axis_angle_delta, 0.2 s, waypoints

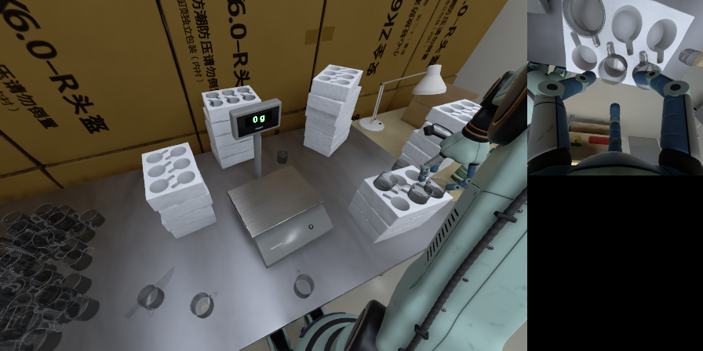R 218 -444 1076, 0 0 -100, -32 -95 0, 63, tips 0 -39 147, 34 20 146, -34 19 146. Base. Head -22 47. Camera 47 180 1505, 63 -26 -73, -38 -93 0

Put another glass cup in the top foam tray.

position: 0.0 0.0 0.2; rotation: 0.79 0.61 0.09 0.1; gripper: 6.2; index: 0.0 0.0 0.0; middle: 0.1 0.0 0.0
base: 0.0 0.0 0.0
